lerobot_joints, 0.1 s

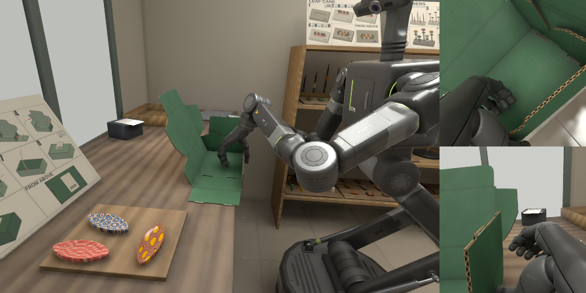R joints 15 13 -8 114 23 -41 38, 566 -135 853, 52 62 -58, 85 -30 44, 55, tips 14 12 124, 21 82 126, 4 82 125, -12 82 122, -28 85 109. L joints 64 19 -61 99 40 -96 53, 498 33 805, -22 4 -97, -96 16 22, 59, tips 15 -9 125, 20 -84 125, 4 -82 125, -13 -78 122, -28 -79 109. Torso joints 216. Base. Camera 505 849 1167, 6 -93 -35, -100 -8 4
{"right_j1.pos": 15.4, "right_j2.pos": 13.1, "right_j3.pos": -7.6, "right_j4.pos": 113.5, "right_j5.pos": 23.5, "right_j6.pos": -41.5, "right_j7.pos": 38.2, "right_grip.pos": 57, "right_thumb_x.pos": 14.4, "right_thumb_y.pos": 11.9, "right_thumb_z.pos": 123.9, "right_index_x.pos": 20.9, "right_index_y.pos": 81.9, "right_index_z.pos": 125.6, "right_middle_x.pos": 3.6, "right_middle_y.pos": 81.7, "right_middle_z.pos": 125.2, "right_ring_x.pos": -12.3, "right_ring_y.pos": 82.3, "right_ring_z.pos": 121.5, "right_little_x.pos": -27.5, "right_little_y.pos": 84.8, "right_little_z.pos": 109.3, "left_j1.pos": 63.9, "left_j2.pos": 19.4, "left_j3.pos": -61.0, "left_j4.pos": 99.3, "left_j5.pos": 40.2, "left_j6.pos": -95.6, "left_j7.pos": 52.8, "left_grip.pos": 61, "left_thumb_x.pos": 14.7, "left_thumb_y.pos": -9.4, "left_thumb_z.pos": 124.5, "left_index_x.pos": 19.8, "left_index_y.pos": -83.7, "left_index_z.pos": 124.8, "left_middle_x.pos": 4.4, "left_middle_y.pos": -82.3, "left_middle_z.pos": 125.2, "left_ring_x.pos": -12.9, "left_ring_y.pos": -77.9, "left_ring_z.pos": 121.6, "left_little_x.pos": -27.5, "left_little_y.pos": -79.1, "left_little_z.pos": 109.0, "t1.pos": 216.2, "forward.pos": 0.0, "left.pos": 0.0, "turn_left.pos": 0.0}

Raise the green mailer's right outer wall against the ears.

{"right_j1.pos": 13.6, "right_j2.pos": 16.0, "right_j3.pos": -10.3, "right_j4.pos": 114.5, "right_j5.pos": 21.4, "right_j6.pos": -33.2, "right_j7.pos": 34.3, "right_grip.pos": 59, "right_thumb_x.pos": 15.5, "right_thumb_y.pos": 10.5, "right_thumb_z.pos": 124.0, "right_index_x.pos": 20.9, "right_index_y.pos": 82.1, "right_index_z.pos": 125.6, "right_middle_x.pos": 3.7, "right_middle_y.pos": 81.9, "right_middle_z.pos": 125.2, "right_ring_x.pos": -12.2, "right_ring_y.pos": 82.5, "right_ring_z.pos": 121.5, "right_little_x.pos": -27.5, "right_little_y.pos": 85.1, "right_little_z.pos": 109.3, "left_j1.pos": 63.5, "left_j2.pos": 19.0, "left_j3.pos": -61.6, "left_j4.pos": 98.1, "left_j5.pos": 41.5, "left_j6.pos": -96.1, "left_j7.pos": 52.0, "left_grip.pos": 59, "left_thumb_x.pos": 15.1, "left_thumb_y.pos": -11.0, "left_thumb_z.pos": 124.7, "left_index_x.pos": 20.6, "left_index_y.pos": -81.7, "left_index_z.pos": 125.5, "left_middle_x.pos": 4.4, "left_middle_y.pos": -82.2, "left_middle_z.pos": 125.2, "left_ring_x.pos": -12.9, "left_ring_y.pos": -77.7, "left_ring_z.pos": 121.6, "left_little_x.pos": -27.5, "left_little_y.pos": -79.0, "left_little_z.pos": 109.0, "t1.pos": 214.7, "forward.pos": 0.0, "left.pos": 0.0, "turn_left.pos": 0.0}
